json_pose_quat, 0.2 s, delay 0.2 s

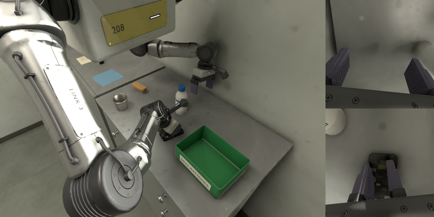R 163 58 28, 5 53 -85, 100 -8 1, 24. L 117 299 80, 8 -16 -98, -15 -98 15, 94. Base. Camera 497 -292 591, -55 48 -68, 69 72 -5
{"right": {"position": [0.163, 0.058, 0.028], "rotation": [0.184, -0.707, -0.651, -0.205], "gripper": 0.024}, "left": {"position": [0.117, 0.299, 0.080], "rotation": [0.079, 0.993, -0.070, 0.046], "gripper": 0.094}, "base": [0.000, 0.000, 0.000]}

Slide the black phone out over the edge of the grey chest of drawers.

{"right": {"position": [0.148, -0.019, 0.025], "rotation": [0.187, -0.701, -0.659, -0.198]}, "left": {"position": [0.116, 0.298, 0.080]}}
